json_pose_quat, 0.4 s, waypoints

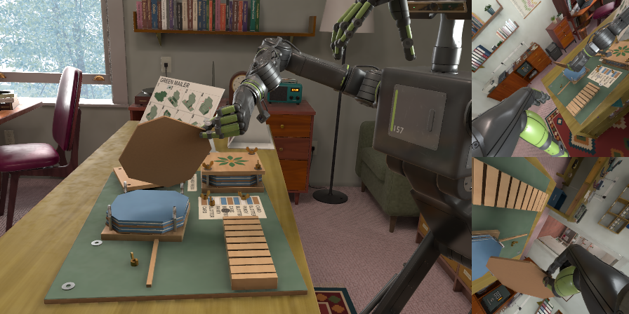R 644 -96 266, 93 -18 -31, 7 94 -34, 0, tips 15 39 124, 16 52 125, 7 45 63, -10 42 56, -22 41 51. L 461 202 460, 0 0 -100, -83 56 0, 96, tips 15 12 123, 21 -106 124, 4 -106 125, -13 -107 122, -28 -104 102. Base. Camera 998 764 508, -43 -85 -31, -90 44 2
{"right": {"position": [0.644, -0.096, 0.266], "rotation": [0.567, -0.068, 0.805, -0.160], "gripper": 0.000, "thumb": [0.015, 0.039, 0.124], "index": [0.016, 0.052, 0.125], "middle": [0.007, 0.045, 0.063], "ring": [-0.010, 0.042, 0.056], "little": [-0.022, 0.041, 0.051]}, "left": {"position": [0.461, 0.202, 0.460], "rotation": [0.000, -0.467, 0.884, 0.002], "gripper": 0.096, "thumb": [0.015, 0.012, 0.123], "index": [0.021, -0.106, 0.124], "middle": [0.004, -0.106, 0.125], "ring": [-0.013, -0.107, 0.122], "little": [-0.028, -0.104, 0.102]}, "base": [0.000, 0.000, 0.000]}

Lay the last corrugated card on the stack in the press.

{"right": {"position": [0.646, -0.121, 0.248], "rotation": [0.567, -0.227, 0.758, -0.229], "thumb": [0.018, 0.061, 0.114], "index": [0.021, 0.030, 0.115], "ring": [-0.010, 0.041, 0.057], "little": [-0.021, 0.041, 0.052]}, "left": {"position": [0.461, 0.203, 0.460]}, "base": [-0.001, -0.001, 0.000]}
